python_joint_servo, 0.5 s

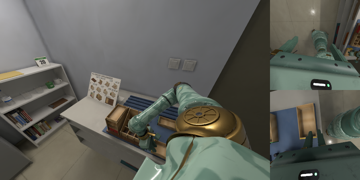R joints 58 71 -100 128 108 -108 76, 167 -344 92, -48 -20 -85, -35 94 -2, 16. L joints 139 45 -114 107 158 -111 91, 402 219 461, 0 0 -100, 0 -100 0, 110. Torso joints 425. Base. Head -51 33. Camera 94 -70 663, 52 -66 -54, -78 -62 0
right.servo_j([1.019, 1.232, -1.741, 2.227, 1.880, -1.890, 1.335])
right.gripper.move(0.016)
left.servo_j([2.428, 0.780, -1.997, 1.865, 2.765, -1.932, 1.595])
left.gripper.move(0.110)
torso.move(0.425)
base.move(0.000, 0.000, 0.000)
head.move(-0.898, 0.574)

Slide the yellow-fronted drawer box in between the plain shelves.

right.servo_j([0.929, 1.244, -1.732, 2.151, 1.776, -1.722, 1.259])
